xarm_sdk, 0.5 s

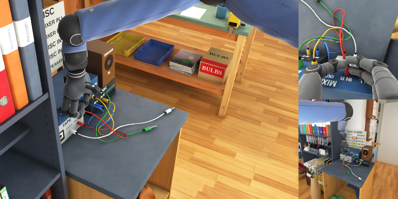R 964 -201 122, 9 -11 -99, -1 99 -11, 0, tips 0 -13 159, 15 2 158, -15 12 161. Base. Camera 370 527 873, 32 -74 -60, -89 -44 7
arm.set_servo_cartesian([964.0, -200.6, 121.6, -173.8, 5.1, -178.9])
arm.set_gripper_position(0)
arm.move_thumb(0.0, -12.6, 159.4)
arm.move_index(15.2, 2.1, 158.3)
arm.move_middle(-15.2, 12.2, 161.3)
base.move(0.0, 0.0, 0.0)

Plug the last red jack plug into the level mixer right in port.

arm.set_servo_cartesian([963.8, -200.5, 120.5, -173.9, 5.4, -178.8])
arm.move_thumb(0.0, -10.6, 155.9)
arm.move_index(15.2, 9.0, 157.8)
arm.move_middle(-15.2, 9.8, 157.8)
base.move(0.1, 0.0, 0.0)
